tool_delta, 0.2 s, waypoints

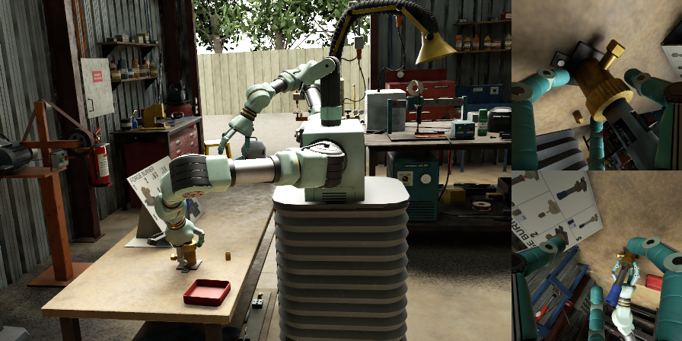R -125 327 1763, -54 84 -9, 50 23 -83, 81, tips 0 -49 147, 42 24 147, -42 24 147. L -258 588 1464, 4 82 57, -83 -28 48, 72, tips 0 44 147, 38 -22 146, -38 -22 146. Base. Camera 653, -1 22 97, 100 5 0

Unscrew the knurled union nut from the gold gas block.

R500500500500500500501t500500500i500500500m500500500 L502504500514492523499t500500500i500501500m500500500 B500500500
